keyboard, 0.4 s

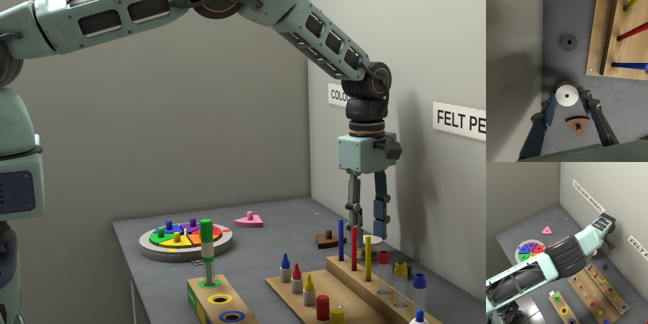R 215 390 1190, 1 100 0, -80 1 -60, 50. Base. Camera 1239, -1 20 98, 100 5 0

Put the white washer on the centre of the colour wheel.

> a57 r30 w17 q2 x10
